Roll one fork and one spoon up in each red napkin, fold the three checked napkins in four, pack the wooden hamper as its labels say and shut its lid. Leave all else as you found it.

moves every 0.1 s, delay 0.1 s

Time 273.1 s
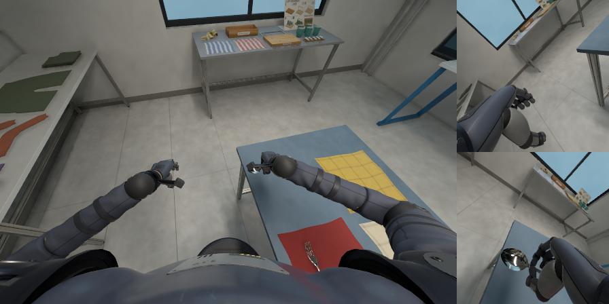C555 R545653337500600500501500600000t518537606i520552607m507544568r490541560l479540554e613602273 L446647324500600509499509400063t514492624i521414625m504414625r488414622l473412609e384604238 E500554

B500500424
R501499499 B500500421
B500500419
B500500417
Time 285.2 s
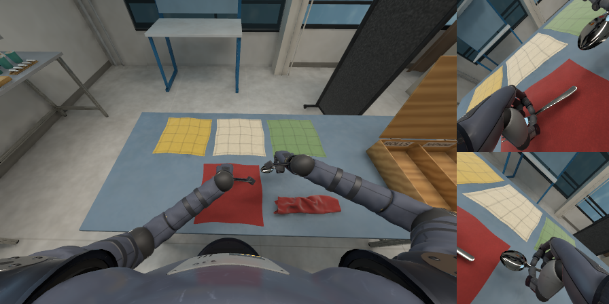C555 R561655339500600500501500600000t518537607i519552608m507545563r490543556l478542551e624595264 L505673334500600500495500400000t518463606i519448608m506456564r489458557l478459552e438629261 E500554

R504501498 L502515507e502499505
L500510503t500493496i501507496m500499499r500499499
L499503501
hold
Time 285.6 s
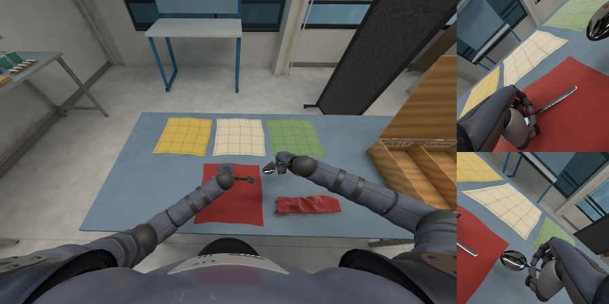C555 R563655338500600500501500600000t518537607i519552608m507545563r490543556l478542551e625594262 L506677337500600500495500400000t518463606i519448608m506455564r490457557l478459552e440628263 E500554

L500500500
Lt500494497i501505497l500499499
L500501500t500498499i500502499l500499500
L500502500t500501500i500499500l500500501
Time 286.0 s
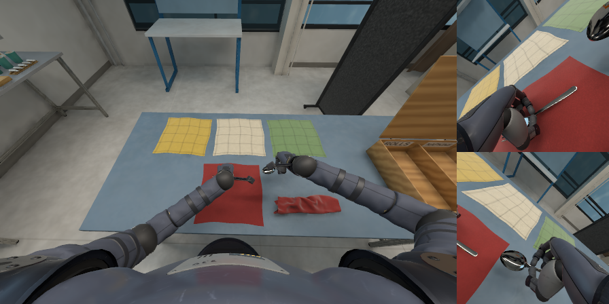C555 R563655338500600500501500600000t518537607i519552608m507545563r490543556l478542551e625594263 L506677337500600500495500400000t518463606i519448608m506455563r490457557l478459551e440628263 E500554

Lt500502500i500498500l500501501
Lt500504500i499496500
Lt500506502i499495500
Lt500508500i499489500m500501505r500502504l501500502
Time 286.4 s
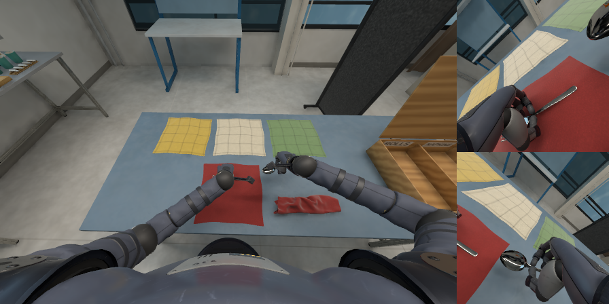C555 R563655338500600500501500600000t518537607i519552608m507545563r490543556l478542551e625594263 L506678337500600500495500400002t517466606i519445608m506455563r490457557l477459552e440628263 E500554

Lt500504500i499491500m500500504r500500504l501502505
R500499500 L500497499m500500506r500502506l501501503
L499488499t500499500m500500506r500500503l500500503
L498479500m500501505r500500502l501500502
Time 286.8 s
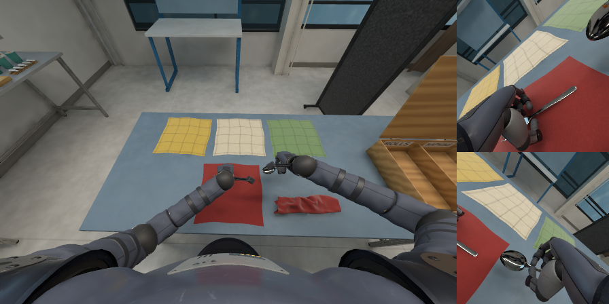C555 R563655338500600500501500600000t518537607i519552608m507545563r490543556l478542551e625594263 L506677337500600500495500400011t517471606i518435608m506455569r490459562l478460556e440628263 E500554

L496475501m500501503r500500502
R498500500 L494477500l501500502
R491502499 L492483500m500500501
R483503499 L489489501r500501501l500500501
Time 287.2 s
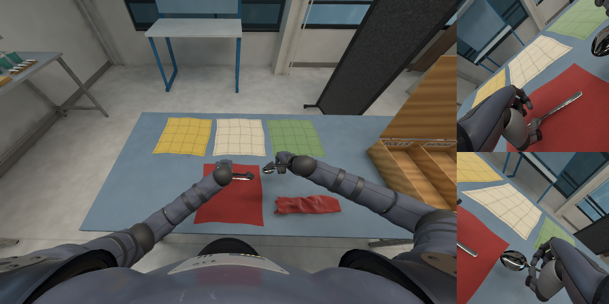C555 R562655338500600500501500600000t518537607i519552608m507545563r490543556l478542551e624594263 L504667337500600500495500400010t517471606i518435608m506457573r490459564l479460559e438628263 E500554

R476504499 L484492502l500501501
R472504500e483514512 L479493503500501500500r500501501
R469505499e481515513 L474493503
R468506499e478516511 L469493504500501500500e473493500
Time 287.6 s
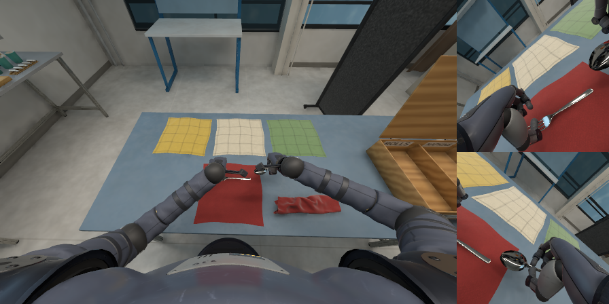C555 R552657338500600500501500600000t518537607i519552608m507545563r490543556l478542551e619599266 L496663338500600500494500400010t517471606i518435608m506456574r490460566l478461560e433627263 E500554

R466506498e475518511 L465494505
R464506498t499508495e473517511 L460495506500501500500
R463507498e472517511 L457497506
R463506499 L454496507
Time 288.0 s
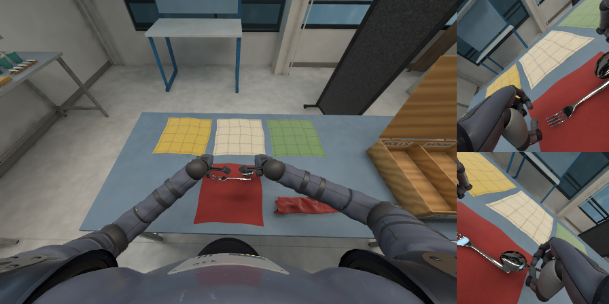C555 R537660338500600500501500600000t517537606i519552608m507545563r490543556l478542551e608607271 L481661340500600500493500400010t517471606i518435608m506456574r490460566l478461560e420624262 E500554

R463506499 L453498506500501500500
R464506498 L452498506
R465506498t502504499i501493495 L453499507
R467506498t502502500i501495497 L455499507
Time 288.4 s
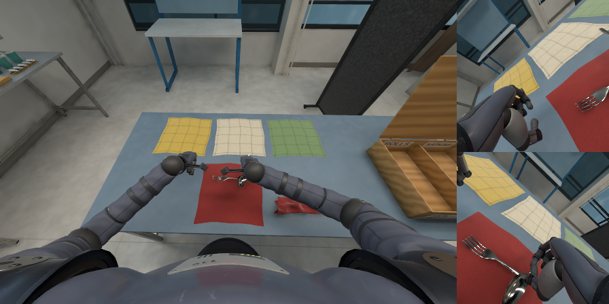C555 R523662337500600500501500600000t516541604i520551608m507545563r490543556l478542551e596613275 L463660343500600500492500400010t517471606i518435608m506456574r490460566l478461560e406618259 E500554

R470506499t502503499i501495497e474506508 L460500506499501500500
R473505499t501505499i501495497 L467500505
R477504499t501506498i501494496 L481499503
R481503499 L494500500
